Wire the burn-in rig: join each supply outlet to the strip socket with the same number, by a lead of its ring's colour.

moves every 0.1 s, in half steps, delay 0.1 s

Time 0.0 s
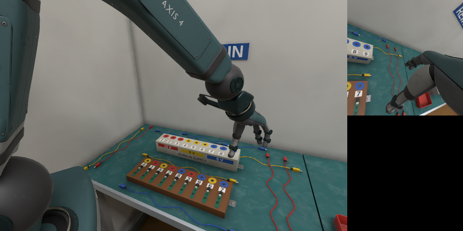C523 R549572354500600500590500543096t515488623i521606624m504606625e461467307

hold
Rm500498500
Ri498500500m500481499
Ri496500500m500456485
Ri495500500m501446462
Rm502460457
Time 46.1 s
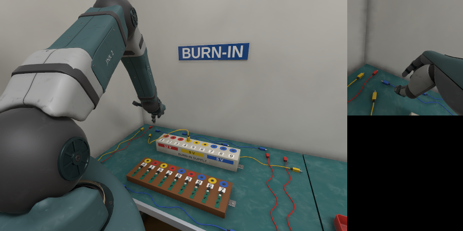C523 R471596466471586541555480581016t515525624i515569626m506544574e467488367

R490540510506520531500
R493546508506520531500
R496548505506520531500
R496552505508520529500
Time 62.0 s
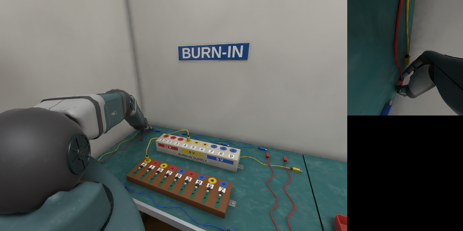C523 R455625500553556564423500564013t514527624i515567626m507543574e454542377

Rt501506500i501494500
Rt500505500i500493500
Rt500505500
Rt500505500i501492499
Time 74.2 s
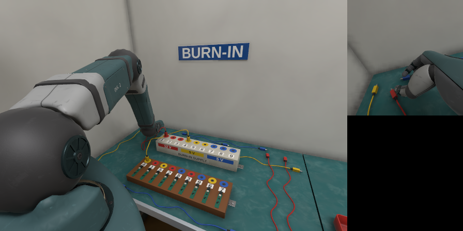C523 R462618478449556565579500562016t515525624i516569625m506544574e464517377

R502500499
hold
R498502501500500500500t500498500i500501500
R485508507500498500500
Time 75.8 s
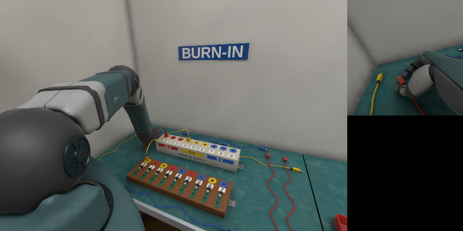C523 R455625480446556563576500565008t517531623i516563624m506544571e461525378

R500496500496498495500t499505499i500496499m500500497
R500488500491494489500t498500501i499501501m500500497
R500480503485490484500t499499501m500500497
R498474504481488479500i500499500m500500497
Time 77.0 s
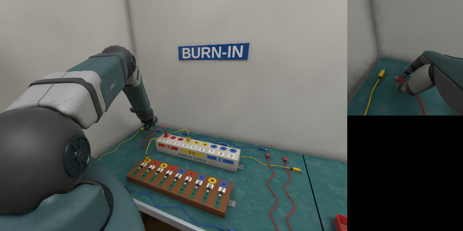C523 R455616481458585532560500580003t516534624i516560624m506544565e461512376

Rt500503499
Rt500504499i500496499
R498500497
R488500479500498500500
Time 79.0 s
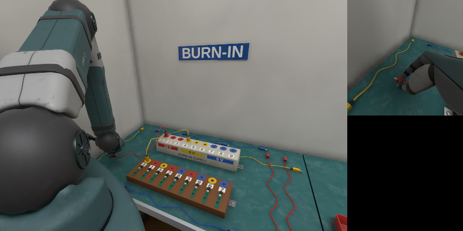C523 R422618415452585520537499593001t515536624i516558625m507545563e442489366

R495536496t501502499i500497499
R499522498t500501500i500499500
R500508500t499500500i500501500
Rt499497500i500503500
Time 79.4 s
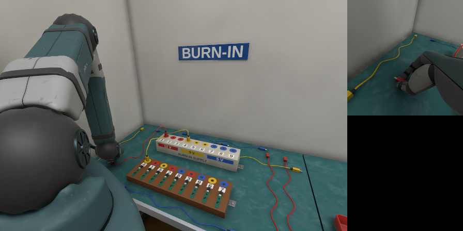C523 R421624414451585520537500593002t516535624i516559625m507545563e441493368

Rt499495500i500505500
Rt499490500i500508500m500498503
Rt499488501i499509500m500499503
Rt499488501i499509500m500499507
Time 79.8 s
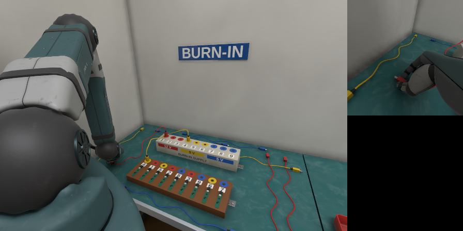C523 R421624415451585519537500593007t516532623i516564625m507544565e441494368

R502500499t498490502i499507501m500499507
R501484492t498494501i499503501m500500507
R502468483t499504500i500497500
R505464474t500513498i501490498m500501499
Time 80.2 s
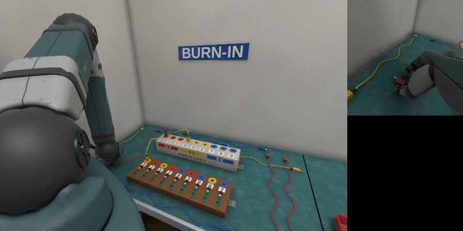C523 R421622413451585519537500593020t515523624i515572625m507543573e441490367

R505474468t501516496i502487497m500500497
R503486478t500499500i500500501m500500501
R500496490t500492502i499505502
hold
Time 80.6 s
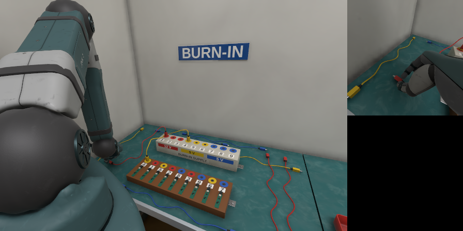C523 R422617408451585519537500593006t515533623i516564625m507543572e441487365

hold
R501504502505506506500
R501508504508512514500
R502512506512516521500
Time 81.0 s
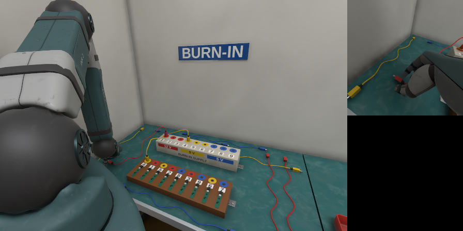C523 R422618409449583522539499592014t515526625i515567626m507543574e441489366

R503512508515518526500
R505514509518520529500
R505514509516518531500
R503516508515516529500
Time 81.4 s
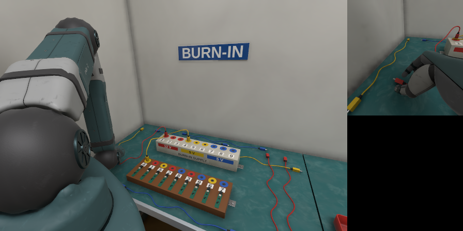C523 R422620411438569538551498586014t515526625i515568626m507543574e440500371

R502518506514512525500
R501522504509508515500
R501526502
R503518500
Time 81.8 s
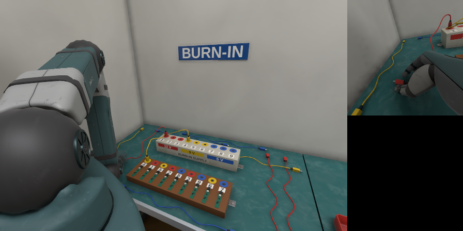C523 R422624413432556548557500582014t515526625i515568626m507543574e440510374

hold
R500504500t498500500
Rt498507500i499495500
hold
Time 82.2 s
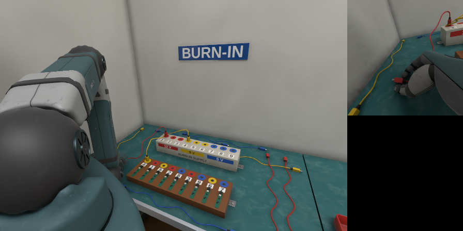C523 R422625413432555548558500582014t517527625i516567626m507543574e440511374

Ri500494500
Rt499506499i500492499
Rt499506499i501492499
Ri501491499
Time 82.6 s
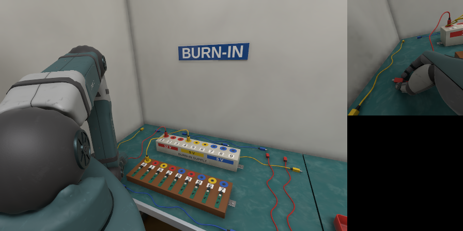C523 R422625413432555548558499582004t516534625i516563626m507543574e440511374

Rt499504500i501492499
Rt498504500i500493500
Rt499505499i500492498
Rt500511496i502486495m500500497
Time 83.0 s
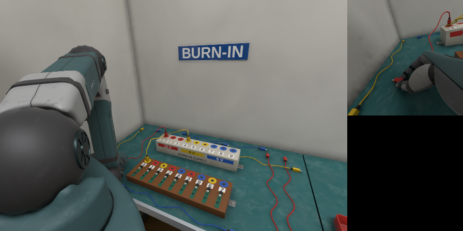C523 R422625413432555548558499582001t516536625i516559627m507543574e440511374

Rt500517494i503481493
R499498498495498494500t500516495m500500497
R498492501492494486500m500500497
R498484504488490479500t500513496i502484495m500500497
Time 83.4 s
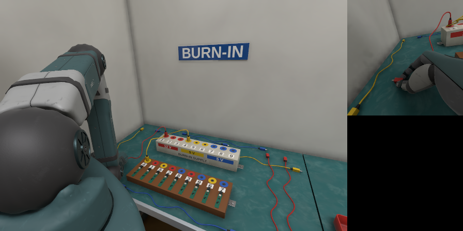C523 R422624413434560545556499583000t516536625i517558627m507544570e440508373

R498476504486488475500t500510497i501489496m500500497
R497472502485486474500t500508498i501490497m500500497
R497474502486484475500m500500497
R497476502486484475500m500501498
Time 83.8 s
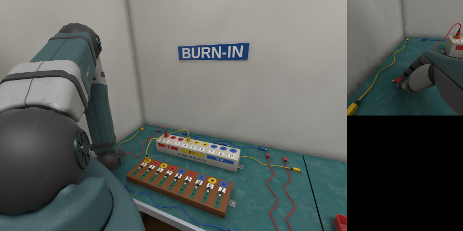C523 R422620413442575532547498588000t516536625i516558627m507544566e441495369

R497476502487484477500t500509497
R497480502488486481500
R498488501493490488500
hold
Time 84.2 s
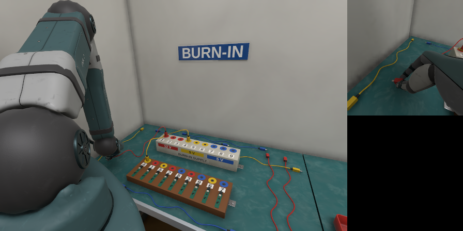C523 R422616413450584521538500592001t516536625i516558627m507545565e442486365

R500498500499498498500
hold
hold
R503484500501496494500t500511497i501488496
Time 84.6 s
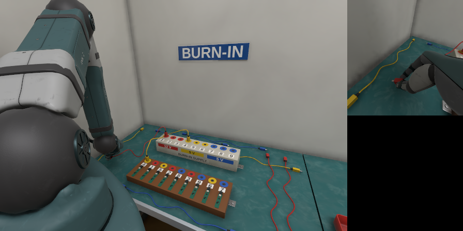C523 R422616413451585520538500593001t516536625i516558627m507545565e442486365

R507466499503492490500t501513496i502486495m500500499
R513446497505486481500
R516432495506480475500m500500498
R522424496506478472500
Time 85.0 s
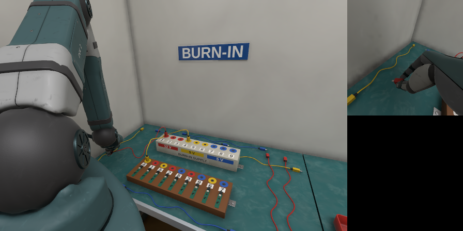C523 R424606412460590518528493596000t516536625i516557626m507545564e444476358

R529424492508478471500t501514496
R540430489507480469500
R550436486505480468500
R563444484507482467500
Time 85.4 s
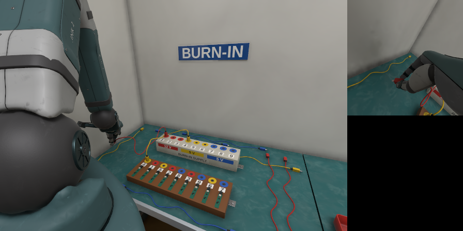C523 R433591410478596518510484598000t516536625i516558626m507545563e450462346

R575450482507484467500
R581454483504486466500
R582454482503488465500t501515495i503484494
R582456482499488466500t501518494i503482493
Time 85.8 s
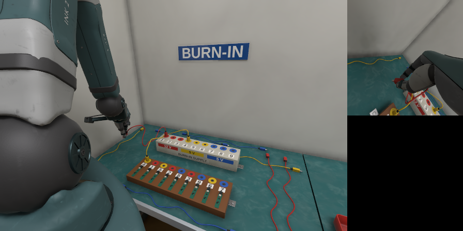C523 R450581407500598521495479598000t516536625i516558626m507545563e457454334

R582458482496488465500t501520493i503480492
R578464483493486468500t502522492i503478491
R572472485493486468500t502524490i503476489
R559492487493482468500t503525490i504475489
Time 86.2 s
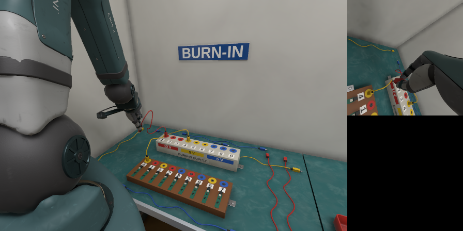C523 R466573403522596518481486597000t515536625i516557626m507545563e461449323

R543518490492480471500t502522492i504478491
R525544496494478472500t502519493i502480492
R512564499496476472500t501513496i502486496m500501499
R503578498502476473500
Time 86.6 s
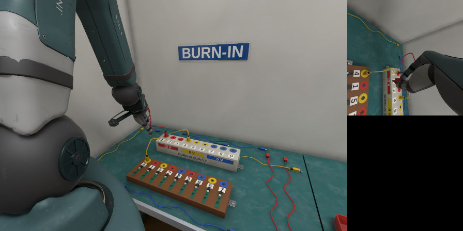C523 R473581402538590520463496593000t515537625i516558627m507545563e463452331

R499588496506478478500
R498592497509486485500
R499590498511494494500
R499576498
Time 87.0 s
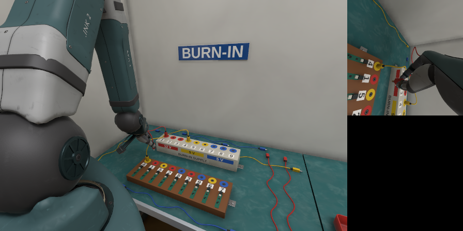C523 R473600402546584529453495588001t515536625i516558627m507546562e464467351

R499556498503500500500
R499528498
hold
R500500500
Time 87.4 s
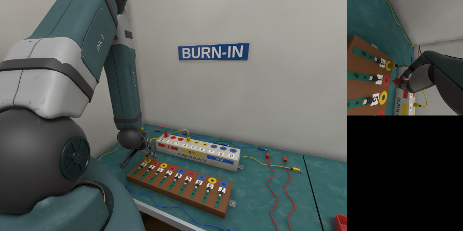C523 R473607402546584530453494588001t515536625i516558627m507546562e465474358

hold
hold
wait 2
R500506500500502503500
R500512500502506506500
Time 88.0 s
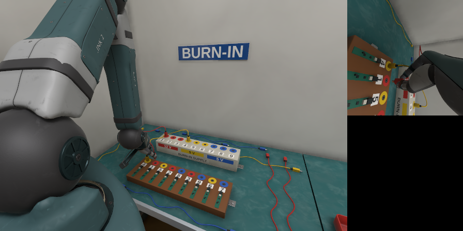C523 R473607402546584530453494588001t515536625i516558627m507546562e465475358

R500518500
R500520500
R500518500
R500512500
